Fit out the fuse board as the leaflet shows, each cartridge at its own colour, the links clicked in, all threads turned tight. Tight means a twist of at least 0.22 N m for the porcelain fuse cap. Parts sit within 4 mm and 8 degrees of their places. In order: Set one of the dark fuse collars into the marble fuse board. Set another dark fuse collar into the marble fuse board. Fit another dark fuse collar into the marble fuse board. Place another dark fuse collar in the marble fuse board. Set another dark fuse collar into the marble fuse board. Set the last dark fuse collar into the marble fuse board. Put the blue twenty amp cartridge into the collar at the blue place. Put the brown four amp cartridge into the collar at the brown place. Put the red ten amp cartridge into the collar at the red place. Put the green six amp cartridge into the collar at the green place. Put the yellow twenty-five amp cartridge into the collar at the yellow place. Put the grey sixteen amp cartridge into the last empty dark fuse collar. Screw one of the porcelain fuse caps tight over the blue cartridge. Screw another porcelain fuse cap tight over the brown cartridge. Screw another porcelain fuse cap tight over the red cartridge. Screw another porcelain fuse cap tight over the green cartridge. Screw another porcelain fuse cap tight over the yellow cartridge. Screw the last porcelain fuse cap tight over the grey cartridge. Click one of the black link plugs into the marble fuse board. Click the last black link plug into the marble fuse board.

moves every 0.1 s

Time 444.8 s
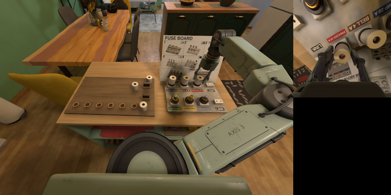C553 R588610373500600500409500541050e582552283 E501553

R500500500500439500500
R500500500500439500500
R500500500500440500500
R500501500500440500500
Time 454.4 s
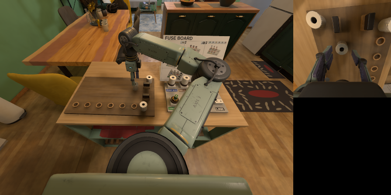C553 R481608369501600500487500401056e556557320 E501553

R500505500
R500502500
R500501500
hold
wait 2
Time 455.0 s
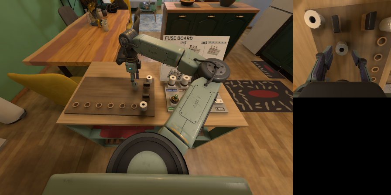C553 R481609369500600500487500401056e556558320 E501553

R500509501
R499518502
R499524501
R499523500
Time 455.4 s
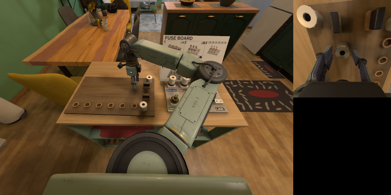C553 R481616369500600500487500401056e556561320 E501553

R500516500
R500508500
R500503500
hold
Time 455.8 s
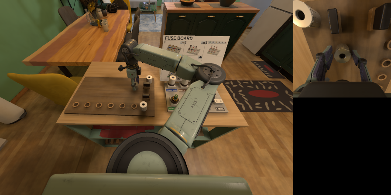C553 R481620369500600500487500401056e556563320 E501553

hold
hold
R500500500500500500480
hold
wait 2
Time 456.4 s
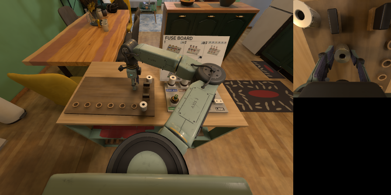C553 R481620369500600500487500401044e556563320 E501553

hold
hold
hold
R500499500500500501494
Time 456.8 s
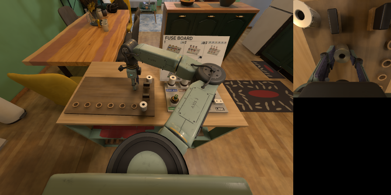C553 R481620369500600500487500401041e556563320 E501553

hold
R500500500500500500500
hold
hold
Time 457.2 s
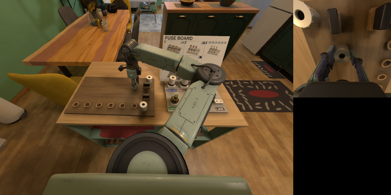C553 R481620369500600500487500401041e556563320 E501553

hold
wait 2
R500492500
R500481500
R501464500
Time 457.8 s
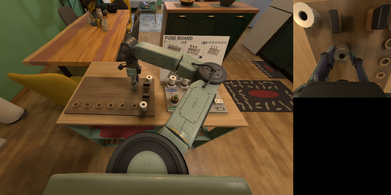C553 R481616369500600500487500401041e556562320 E501553

R504452498500499500500
R516448492500492500500
R530455485500483500500e519473475
R540470480500469500500e527483469
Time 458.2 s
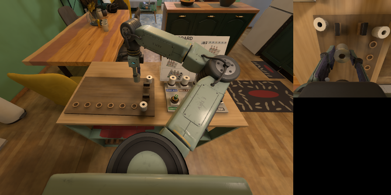C553 R487597366500600500498500400041e560552314 E501553

R543484479500457500500e530490465
R543495479499452499500e529498465
R544499478499450499500e528497462
R543500478499450499500e526501462
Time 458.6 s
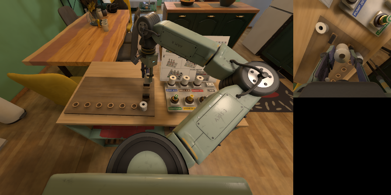C553 R505593357500600500559500419041e572549299 E501553

R542500479500451500500e523497459
R543501479500451500500e521499458
R544500478500450499500e520498455
R543501478499453499500e518507460
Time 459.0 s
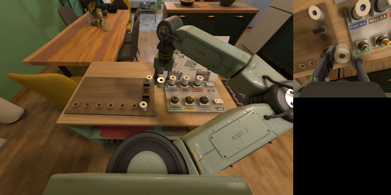C553 R522593348500600501597501476041e581549281 E501553

R544502478499457499500e515503457
R540504480499470500500e511503461
R533507483500483500500e508505467
R523509488500493500500e507511477
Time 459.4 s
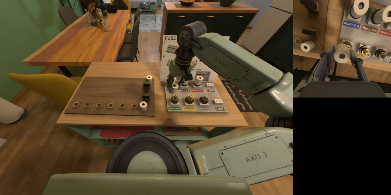C553 R538595340500600500598500521041e586552265 E501553

R516510492e504509486
R509509496
R504507498
R501504500
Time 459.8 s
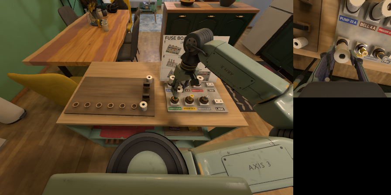C553 R543598337500600500597500522041e588555261 E501553

R500502500
R500501500
hold
hold
hold
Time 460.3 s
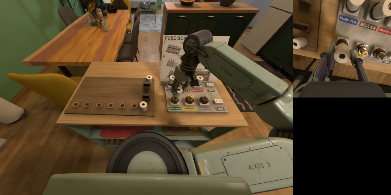C553 R543599337500600500598500522041e588555261 E501553

R500502500
R501505500
R501510500
R500514500
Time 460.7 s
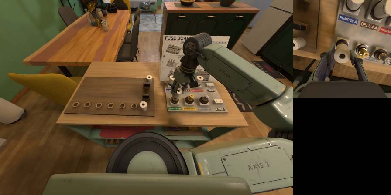C553 R543602337500600500597500522041e588556261 E501553

R500515500
R500513499
R500511500
R500509500
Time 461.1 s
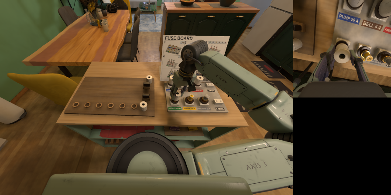C553 R543607337500600500598500522041e589559260 E501553

hold
R500502500
hold
hold
R500501500500505500500
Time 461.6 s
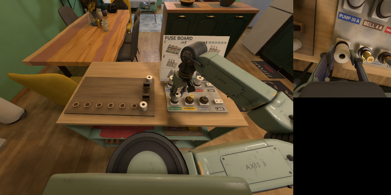C553 R543608337500600500598500522041e589560260 E501553

R500501500500514500500
R500501500500532500500
R500501500500549500500
R500501500500558500500
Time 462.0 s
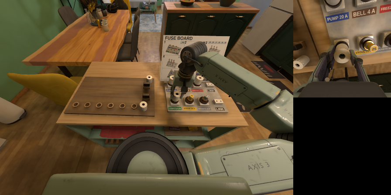C553 R543608337500600500596500471041e588557260 E501553

R500501500500560500500
R500501500500560500500
R500501501500559500500e495478496
R500501501500561500500
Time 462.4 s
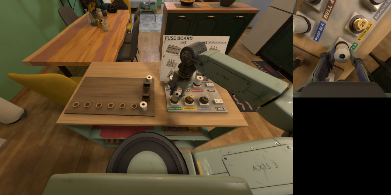C553 R543608337500600500541500409041e586549258 E501553

R500501501500560500500
R500501501500560500500e498495500
R501501500500559500500
R501501501500559500500e500499500
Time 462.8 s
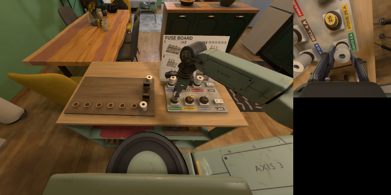C553 R543608338500600500459500409041e585544258 E501553

R501501500500560500500e501502501
R501501501500560500500
R501501500500560501500e500502500
R501501500500560500500e500500499
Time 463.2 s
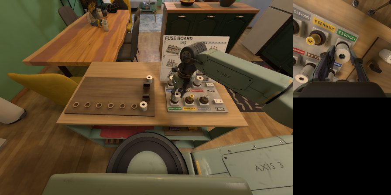C553 R543609338500600500408500461041e585543258 E501553

R501501500500559500500e502506500
R501501500500560501500e500501500
R501501500500560501500e501503499
R501501500500561500500e500501500
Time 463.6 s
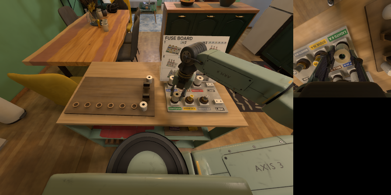C553 R543609338500600500415500553041e585544258 E501553

R501501500500560500500e500500499
R501501500500559500500e502504499
R501501500500560500500
R500500500500559500500e501503500
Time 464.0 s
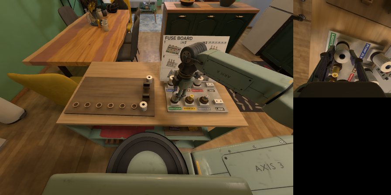C553 R543609338500600500484500599041e585543257 E501553

R500500500500559500500
R500500500500559500500e497491498
R500500500500557500500
R500500500500536500500
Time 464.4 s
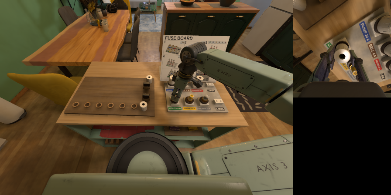C553 R543609337500600500560500580041e584540257 E501553

hold
hold
R500500500500500500500
R500500500500499500510
R500500500500495500509
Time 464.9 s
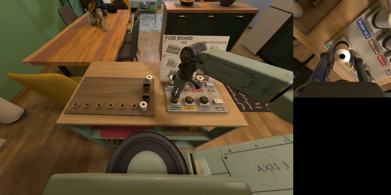C553 R543609337500600500564500577042e583539257 E501553

R500500500500487500500
R500500500500469500500
R500500500500452500500
R500501500500442500500
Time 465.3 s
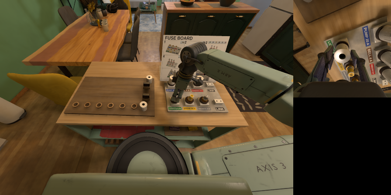C553 R543608337500600500528500596050e584543257 E501553

R500501500500441500500
R500500500500442500500e507524504
R500500500500441500500
R500500501500442500500
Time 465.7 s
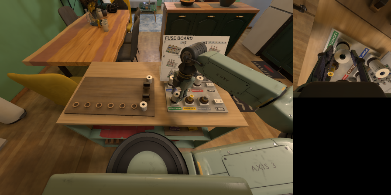C553 R543609337500600500447500585050e587552258 E501553

R500500500500441500500
R500500500500440500500
R500500500500441500500
R499500500500442500500
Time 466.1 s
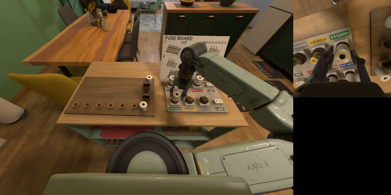C553 R543609337500600500402500518050e588559260 E501553

R499500500500441500500
R500500500500442500500e500499500
R501501500500442500500
R501500500500441500500
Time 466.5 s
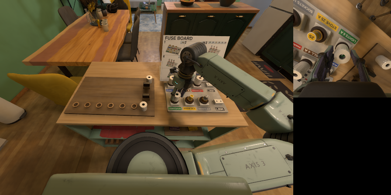C553 R543609337500600500415500447050e589561261 E501553

R500500500500441500500e500498499
R500500500500442500500e499493499
R500500500500441500500
R500500501500440500500e501503500
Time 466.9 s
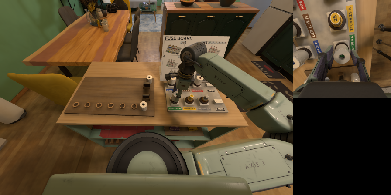C553 R543609337500600500492500400050e589562261 E501553

R500500501500440500500e500496499
R500500499500441500500
R500500500500443500500e500498499
R500500500500442500500e499494499
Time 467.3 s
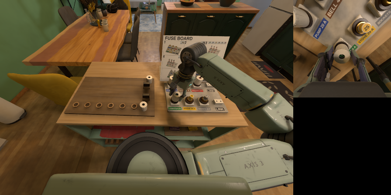C553 R543609337500600500562500421050e589562261 E501553

R500499500500444500500
R500500500500463500500
hold
R500500500500498500500
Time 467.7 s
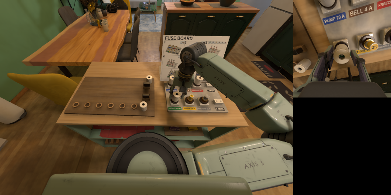C553 R543609338500600500596500473050e589562261 E501553

hold
R500500500500501500487
R500500500500506500500
R500500500500514500500
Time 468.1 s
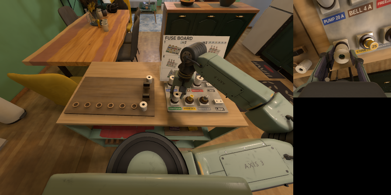C553 R543609337500600500595500468042e589562261 E501553

R500500500500532500500
R500500500500549500500
R500500500500558500500
R500500500500560500494
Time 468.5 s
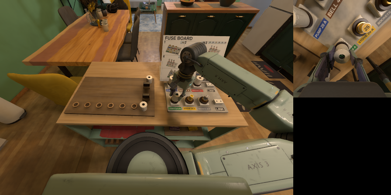C553 R543609337500600500552500415041e588557260 E501553

R500500500500562500500
R500500500500560500500
R500500501500560500500e494477497
R500500501500560500500
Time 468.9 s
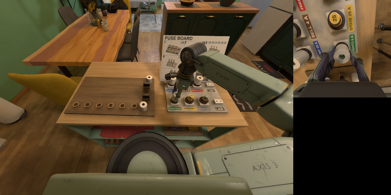C553 R543609337500600500469500405041e586549258 E501553

R500500501500562500500
R500500501500561500500e498494500
R500500501500561500500e499498500
R500500501500560500500e501502500
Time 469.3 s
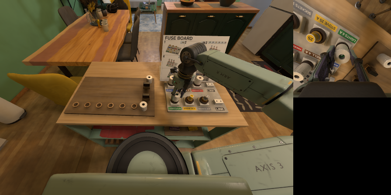C553 R543609337500600500407500463041e585544257 E501553

R501500501500562500500e500500501
R501500501500560500500e500498500
R501500501500560500500e500501501
R501500501500562500500e501503500
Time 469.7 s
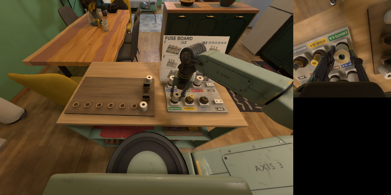C553 R543609337500600500412500547041e585544258 E501553

R501500501500561500500e502505500
R501500500500560500500
R501500500500561500500e501503500
R501500500500561500500e501501498
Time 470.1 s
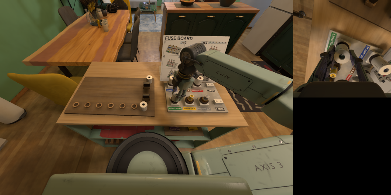C553 R543609337500600500477500597041e585544258 E501553

R501500500500561500500e500500499
R501500500500558500500e500500500
R501500500500537500500
R501500500500515500500
